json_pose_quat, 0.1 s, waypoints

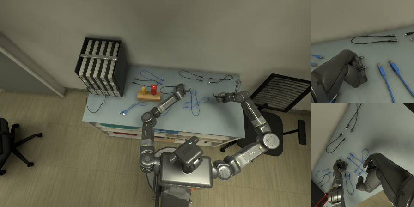R 580 -215 201, 12 90 -41, 29 -43 -86, 18, tips 17 24 106, 17 70 107, 6 44 74, -10 41 66, -21 39 59. L 699 -30 -3, 11 -41 -90, -97 -24 -1, 4, tips 17 -33 106, 18 -60 108, 6 -44 74, -10 -40 66, -22 -39 60. Base. Camera 35 178 1354, 35 3 -93, 9 -100 1
{"right": {"position": [0.580, -0.215, 0.201], "rotation": [0.528, -0.834, -0.093, -0.132], "gripper": 0.018, "thumb": [0.017, 0.024, 0.106], "index": [0.017, 0.070, 0.107], "middle": [0.006, 0.044, 0.074], "ring": [-0.010, 0.041, 0.066], "little": [-0.021, 0.039, 0.059]}, "left": {"position": [0.699, -0.030, -0.003], "rotation": [0.132, 0.768, -0.602, 0.174], "gripper": 0.004, "thumb": [0.017, -0.033, 0.106], "index": [0.018, -0.060, 0.108], "middle": [0.006, -0.044, 0.074], "ring": [-0.010, -0.040, 0.066], "little": [-0.022, -0.039, 0.060]}, "base": [0.000, 0.000, 0.000]}

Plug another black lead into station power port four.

{"right": {"position": [0.580, -0.215, 0.202], "rotation": [0.527, -0.834, -0.093, -0.132], "gripper": 0.019, "thumb": [0.016, 0.023, 0.106], "index": [0.016, 0.070, 0.107], "middle": [0.007, 0.044, 0.074], "ring": [-0.010, 0.041, 0.065]}, "left": {"position": [0.699, -0.028, -0.005], "rotation": [0.134, 0.768, -0.602, 0.172], "gripper": 0.002, "thumb": [0.017, -0.033, 0.107], "index": [0.018, -0.056, 0.108], "middle": [0.006, -0.044, 0.076], "little": [-0.021, -0.039, 0.059]}, "base": [0.000, -0.001, 0.000]}
